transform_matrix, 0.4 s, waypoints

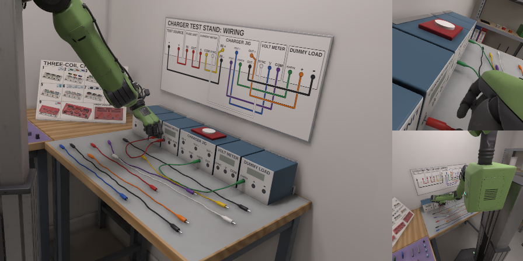R 327 -526 58, 5 -26 -96, -91 -41 6, 7, tips 14 31 106, 18 62 108, 7 44 65, -10 42 58. Base. Camera -974 -258 536, 90 -31 -31, -29 -95 11
matrix: 0.413 -0.909 0.054 0.327 -0.873 -0.412 -0.261 -0.526 0.260 0.061 -0.964 0.058; gripper: 0.007; thumb: 0.014 0.031 0.106; index: 0.018 0.062 0.108; middle: 0.007 0.044 0.065; ring: -0.010 0.042 0.058
base: 0.000 0.000 0.000

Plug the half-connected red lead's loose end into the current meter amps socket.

matrix: 0.412 -0.909 0.055 0.324 -0.872 -0.411 -0.267 -0.522 0.265 0.062 -0.962 0.060; gripper: 0.006; thumb: 0.016 0.032 0.107; index: 0.017 0.062 0.108; middle: 0.007 0.044 0.073; ring: -0.010 0.041 0.065
